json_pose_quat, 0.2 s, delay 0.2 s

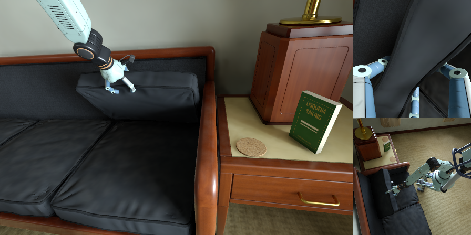R 461 525 700, 47 41 -78, -55 -56 -63, 84, tips 0 -56 147, 34 30 145, -37 32 144. Camera 228 -232 966, 46 72 -52, 81 -58 -8
{"arm": {"position": [0.461, 0.525, 0.700], "rotation": [0.298, -0.870, 0.364, -0.147], "gripper": 0.084, "thumb": [0.000, -0.056, 0.147], "index": [0.034, 0.030, 0.145], "middle": [-0.037, 0.032, 0.144]}}

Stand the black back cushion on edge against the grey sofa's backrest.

{"arm": {"position": [0.465, 0.527, 0.702], "rotation": [0.294, -0.870, 0.366, -0.151], "gripper": 0.070, "thumb": [0.000, -0.025, 0.141], "index": [0.011, 0.007, 0.137], "middle": [-0.009, 0.006, 0.136]}}
